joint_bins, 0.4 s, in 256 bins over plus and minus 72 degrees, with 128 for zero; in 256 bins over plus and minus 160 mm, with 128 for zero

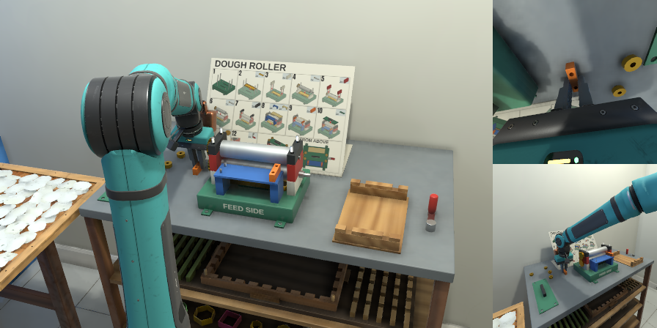R joints 2 3 112 -4 54 21, 701 -32 20, 19 -7 -98, 34 94 0, 13. Base. Camera -545 -185 737, 86 1 -50, -2 -100 -5

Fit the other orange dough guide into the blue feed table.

128 125 124 128 135 127 1 128 128 128
